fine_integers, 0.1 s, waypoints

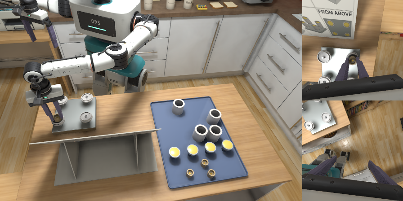R 259 -259 232, 0 0 -100, 0 -100 0, 128. L 563 1 93, 0 0 -100, 69 -73 0, 28. Base. Camera 928 560 837, -63 -20 -75, -35 93 5
25920,-25933,23206,-31406,-3,-5,12800,56326,75,9326,29194,11583,34,2777,0,0,0

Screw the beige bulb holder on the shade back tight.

25971,-25955,23185,-31405,-3,6,12800,56336,75,9335,31104,4311,32,1784,0,1,1
